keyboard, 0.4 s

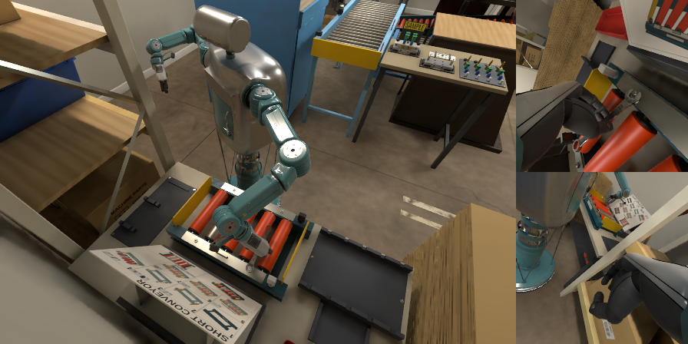R -494 746 1224, 0 100 0, 24 0 -97, 9, tips 17 30 106, 18 64 107, 7 44 75. L 12 831 357, 7 95 31, -88 -9 47, 9, tips 15 -34 124, 20 -58 125, 5 -59 125. Base. Camera 941, 1 76 65, 100 -1 0

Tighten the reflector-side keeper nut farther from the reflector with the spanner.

R> x1 L> d1 r3 w8 q1 x9
